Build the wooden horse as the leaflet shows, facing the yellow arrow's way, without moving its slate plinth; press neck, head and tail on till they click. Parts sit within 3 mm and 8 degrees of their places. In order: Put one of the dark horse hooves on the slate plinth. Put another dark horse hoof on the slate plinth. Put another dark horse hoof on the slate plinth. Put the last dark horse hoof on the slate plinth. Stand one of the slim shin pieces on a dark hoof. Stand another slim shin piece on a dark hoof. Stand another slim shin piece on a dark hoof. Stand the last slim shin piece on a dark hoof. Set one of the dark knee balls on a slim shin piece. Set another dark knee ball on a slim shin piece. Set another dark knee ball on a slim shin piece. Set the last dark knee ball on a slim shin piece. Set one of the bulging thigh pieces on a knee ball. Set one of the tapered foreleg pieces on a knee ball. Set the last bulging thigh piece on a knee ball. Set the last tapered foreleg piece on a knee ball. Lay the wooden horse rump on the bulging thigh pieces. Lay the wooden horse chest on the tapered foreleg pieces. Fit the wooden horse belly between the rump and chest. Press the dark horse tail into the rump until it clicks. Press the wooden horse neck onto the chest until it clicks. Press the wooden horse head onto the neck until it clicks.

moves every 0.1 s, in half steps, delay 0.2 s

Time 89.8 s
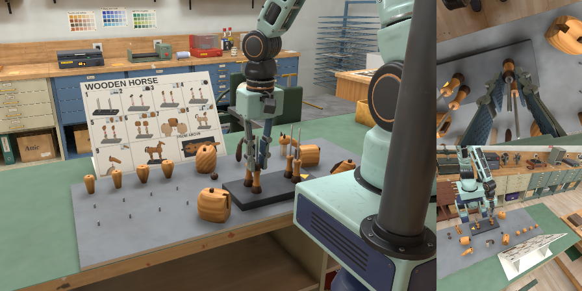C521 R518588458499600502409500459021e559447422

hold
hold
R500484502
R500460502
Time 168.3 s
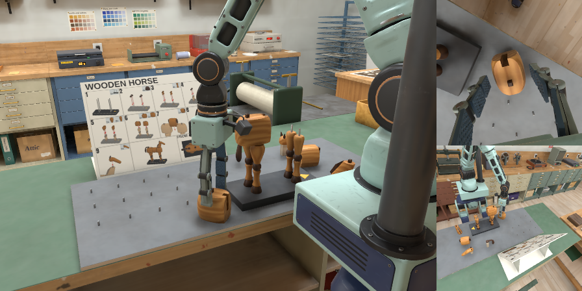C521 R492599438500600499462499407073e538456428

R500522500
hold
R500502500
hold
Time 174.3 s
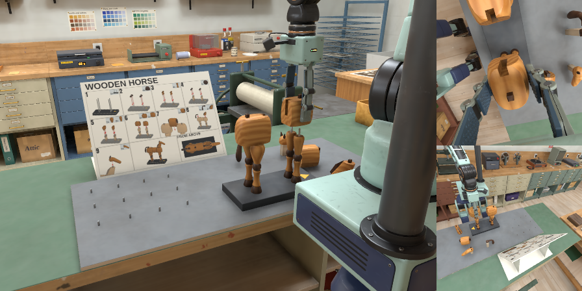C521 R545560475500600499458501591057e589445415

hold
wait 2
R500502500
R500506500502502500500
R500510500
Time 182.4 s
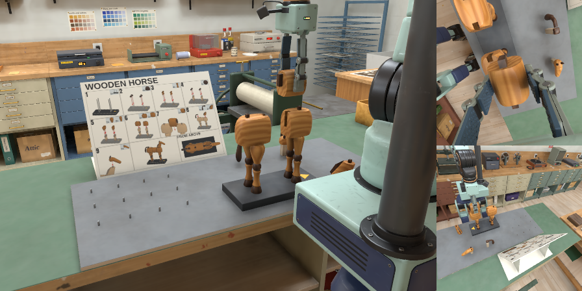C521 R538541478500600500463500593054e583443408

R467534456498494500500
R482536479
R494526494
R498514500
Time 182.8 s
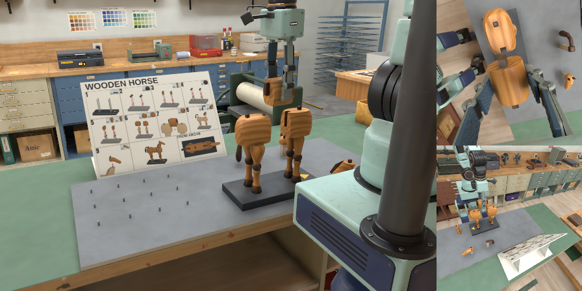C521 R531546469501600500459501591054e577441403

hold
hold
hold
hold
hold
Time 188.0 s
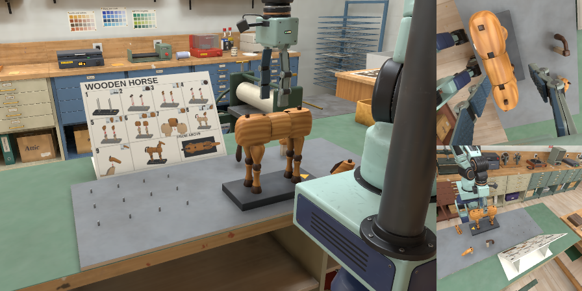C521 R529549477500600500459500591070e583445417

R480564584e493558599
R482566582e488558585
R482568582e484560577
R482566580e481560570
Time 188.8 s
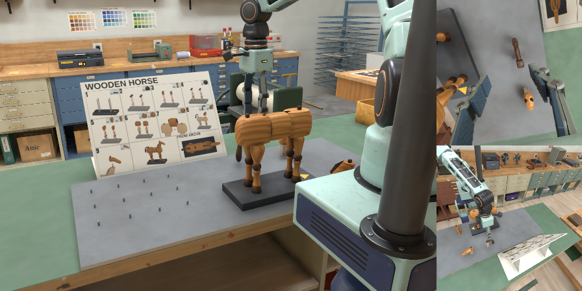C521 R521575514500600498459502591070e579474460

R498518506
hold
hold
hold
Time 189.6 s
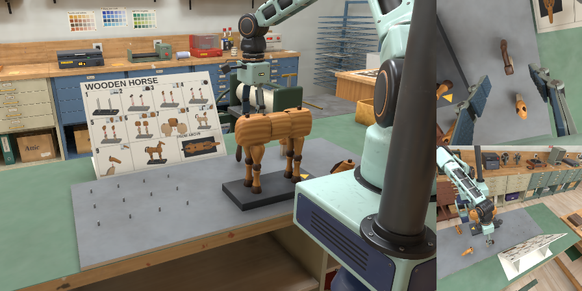C521 R520583517500600499459501591068e578477463

R500522500
R502514500
hold
hold
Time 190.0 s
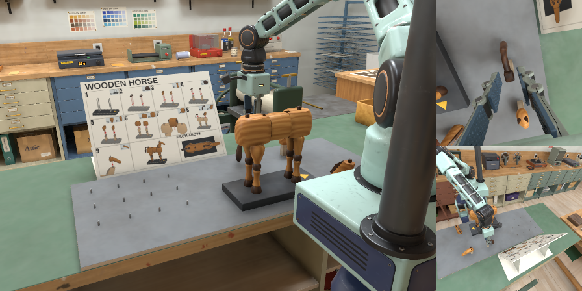C521 R520589517499600499459501591029e578479464

hold
hold
R498500500500500500478
hold
R500500500
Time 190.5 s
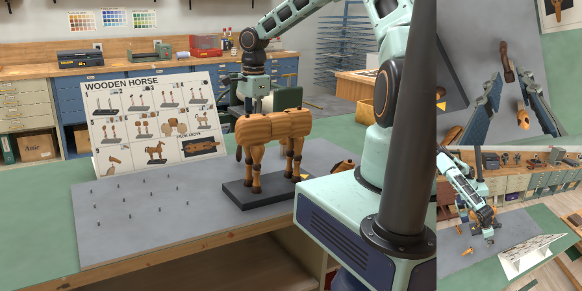C521 R520590517499600499459501591029e578479464

hold
hold
hold
hold
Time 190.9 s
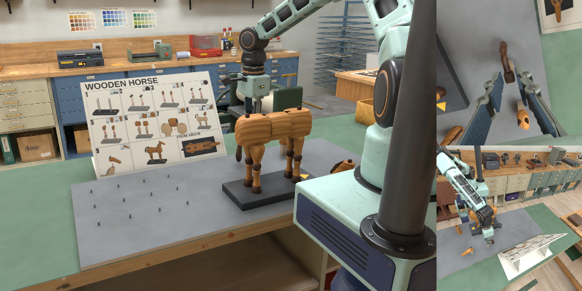C521 R520590517499600499459501591020e578479464

hold
R500496500
R500472498e505490492
R499444492e509476479
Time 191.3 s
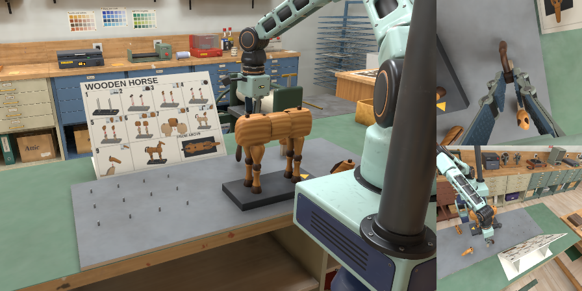C521 R520589517499600499459501591016e578479464

R496422468e511456463
R492412446e512440451
R491414434498500500500e510438443
R489416429e509440437
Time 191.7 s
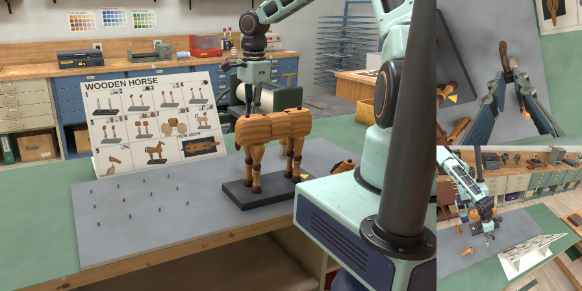C521 R520577513499600500459500591015e580474460

R491420426496500502500e507444435
R491416424e507446429
R488418423e503450426
R488420423e498452424
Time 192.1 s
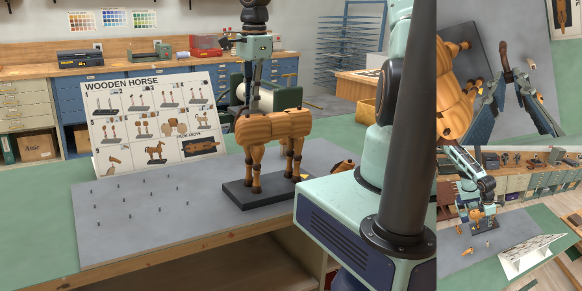C521 R518558498498600500459499591015e582460446

R488422419496500502500e496454416
R488428417e491458408
R488442415e481462403
R486458413498500500500e468466392
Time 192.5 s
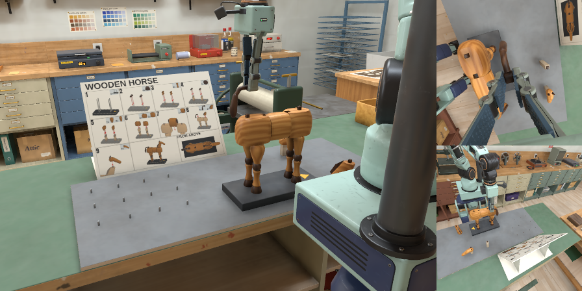C521 R515541480496600499459499591015e582449427

R489496425
R492538442496500502500
R494552468
R499544486
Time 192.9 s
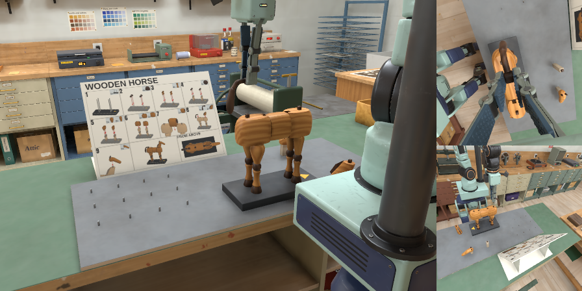C521 R513536463496600499459499591015e575441405

R500524496
hold
hold
hold
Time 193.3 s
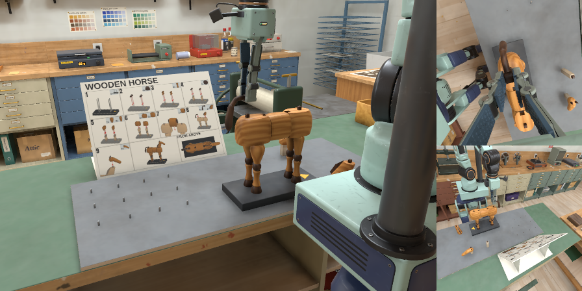C521 R512544460495600498459500591015e574441405

R500514502500500498500
R500528502
R498532502500500498500
R500526502
R500522500
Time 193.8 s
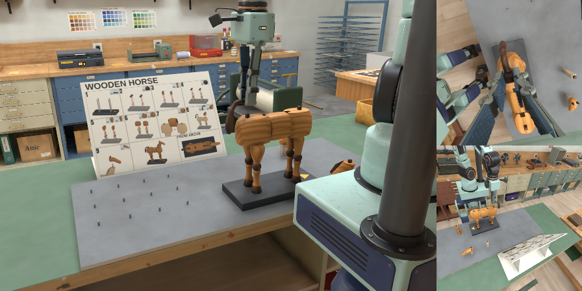C521 R513547460496600497459501591015e575442409

R500518500
R500510500
hold
hold
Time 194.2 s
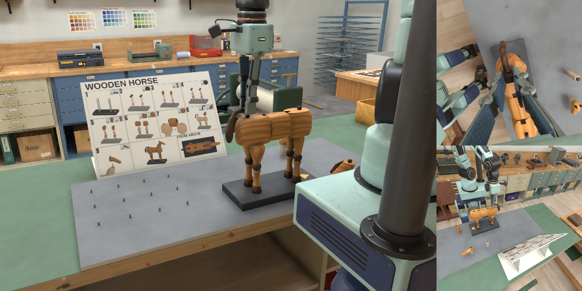C521 R512552461497600498459501591015e576443413

R500506500
R500512500
R500516500
R500516500
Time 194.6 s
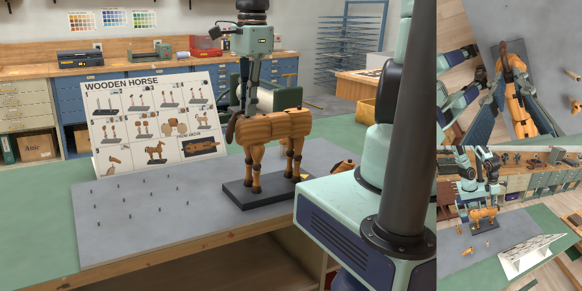C521 R513553461497600498459501591015e576443413

hold
hold
R502506502
R502500502
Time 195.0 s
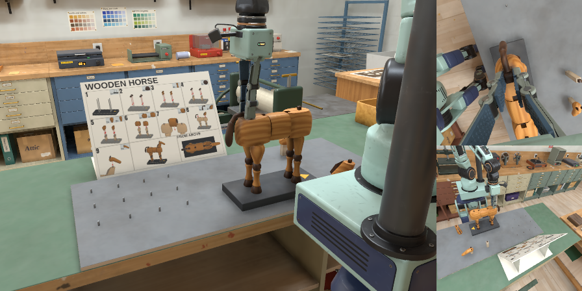C521 R512554460496600498459500591016e576444415

Re504500502
R500498500
hold
hold
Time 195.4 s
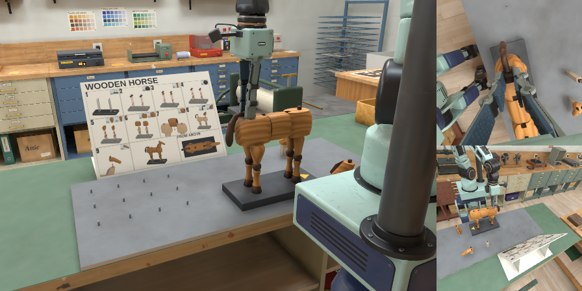C521 R512554461496600497459501591015e577444415

Re493498492
R502500500e481494481
Re472492472
Re470492472
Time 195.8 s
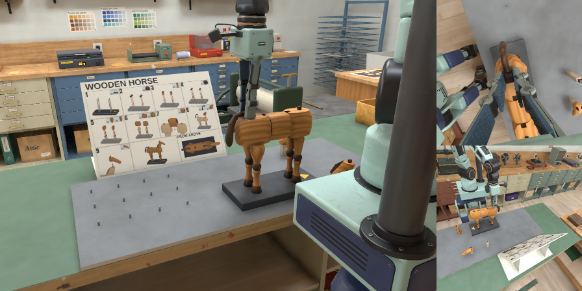C521 R512554461496600497459501591015e576444414

R500498500e474494478
Re481496483
Re483498485
Re485498487
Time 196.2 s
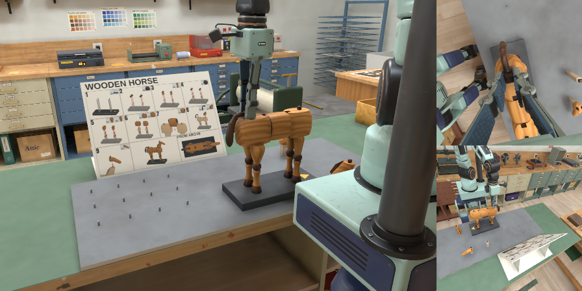C521 R512554460496600497459501591015e571442409

hold
Re487500489
R502498502
Re489500491
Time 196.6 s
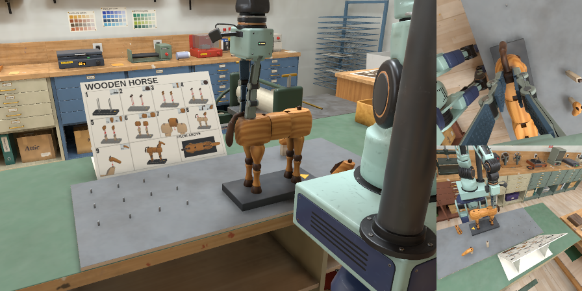C521 R512554460496600498459501591015e568442407

hold
Re489498491
hold
hold
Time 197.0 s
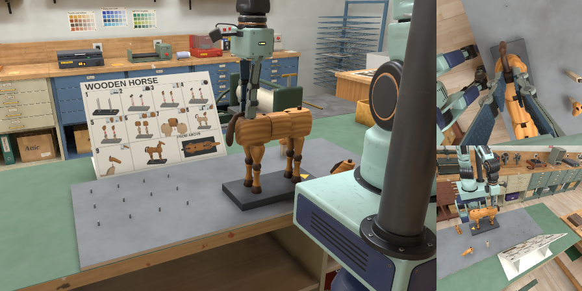C521 R512554461496600497459501591016e565441404

Re491500493
hold
hold
R502500500500500500513e493500492
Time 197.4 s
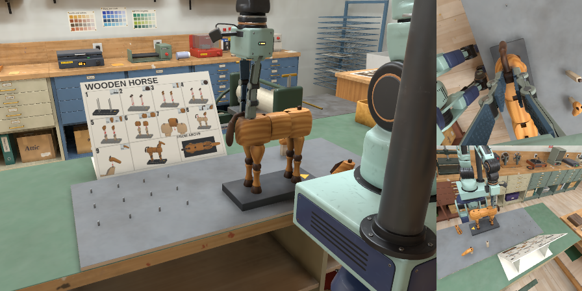C521 R512554461496600497459501591015e564441403

R500500500500500500500
hold
hold
R502490500500502500500
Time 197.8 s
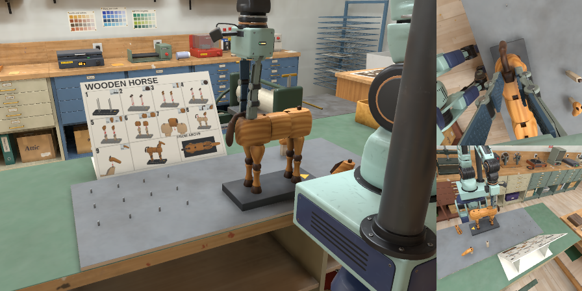C521 R512554461496600497459501591029e563441402

R502466500500506500500
R514446505500514500500
R541442515500526498500
R566452523500532498500
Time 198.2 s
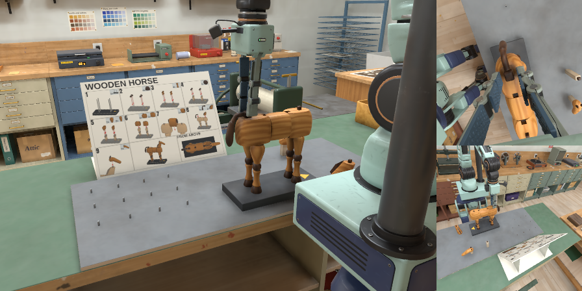C521 R513551461496600497461501592029e564441401

R584472530500534500500
R593494531500536498500
R595508531500536498500
R593516533500536498500
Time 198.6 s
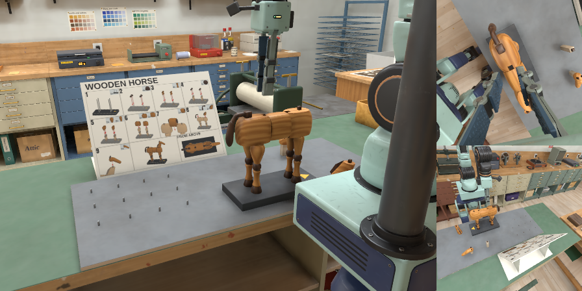C521 R525541465496600499482501598029e569440395

R595524533500536498500
R591528532500536496500
R589534532500536496500
R584542530502536498500
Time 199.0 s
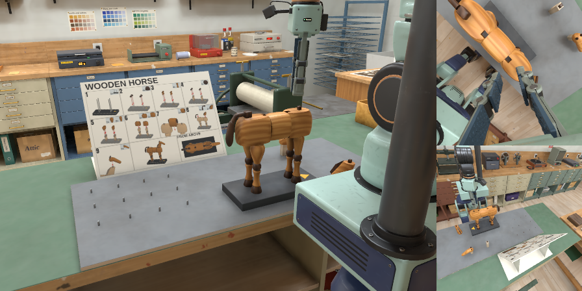C521 R546544473496600499509501600029e571440395

R582550528502536498500
R576556525500534498500
R568566523500534496500e484510557
R562578522502536496500e479516566
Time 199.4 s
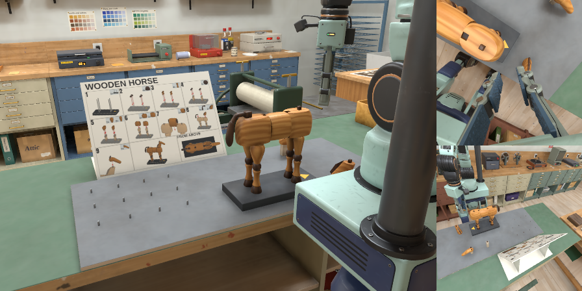C521 R564553479497600500536501593029e570441403

R547584519502536498500
R537584511500534498500
R525582506500530498500
R512570505502524498500
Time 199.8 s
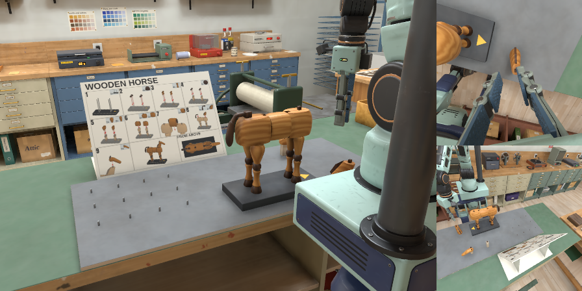C521 R577569484498600500559501580029e567444417

R506552502502520498500
R502532500502512498500
R500516500
R498504500500502500500
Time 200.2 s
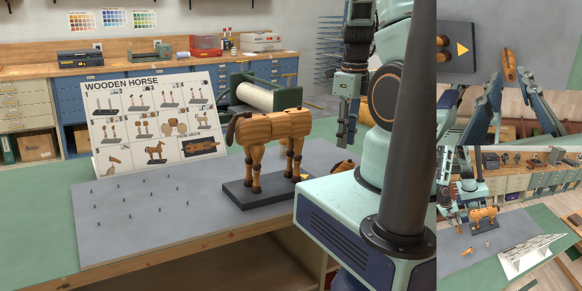C521 R581585485500600499575501566029e564450430

hold
hold
R498528500500500500519
R496554500
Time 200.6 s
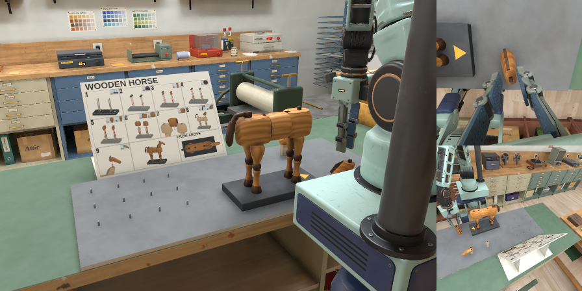C521 R581587485500600499576501565029e564450431

R498564500500498500500
R500560500
R502556500
R500546500
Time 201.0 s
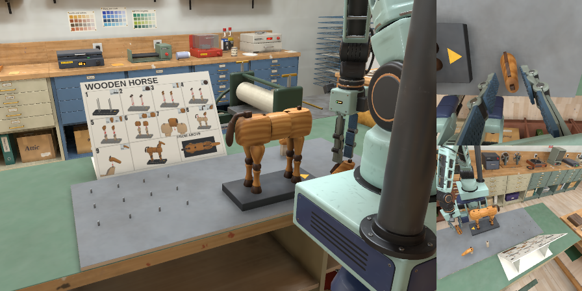C521 R581596486500600499575501566048e563454438

R500534500
R500522500
hold
hold
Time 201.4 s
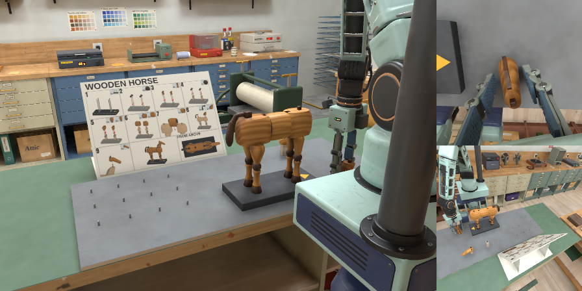C521 R581606485500600499575501566048e564460446

hold
hold
R500500500500500500470
hold
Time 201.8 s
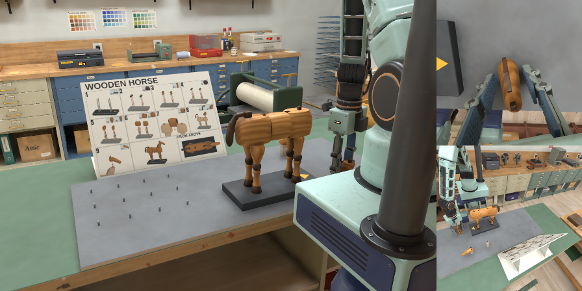C521 R581607485500600499575501566048e565461447

hold
hold
hold
hold
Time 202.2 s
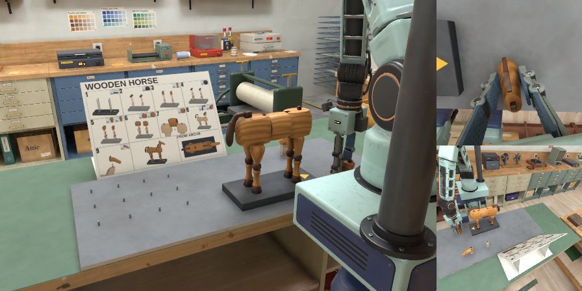C521 R581607485500600499575501566034e565461447

R500496502
R500478500500494500500
R500456500500486500500
R498438498500476500500
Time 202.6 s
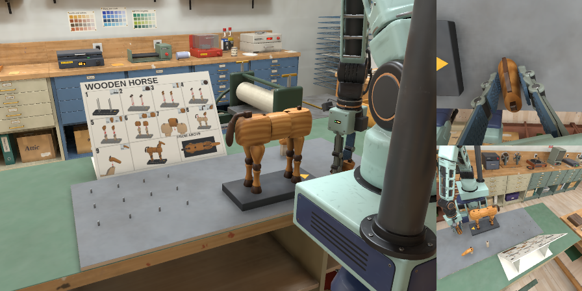C521 R581607486500600499575501566033e565460446

R498426498500468500500
R496422498500466500500
R494420498498466500500
R492422499498466500500
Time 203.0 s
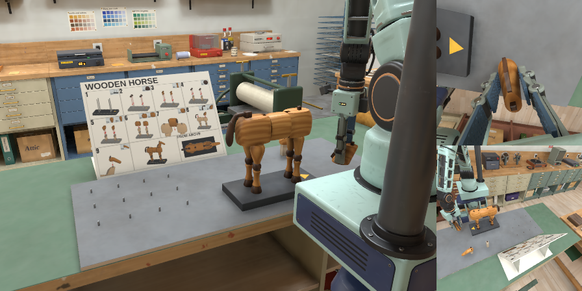C521 R581592485500600500560500580033e565453436

R488422499500464500500
R484424495500464500500
R479424493498464500500
R475426494498464500500
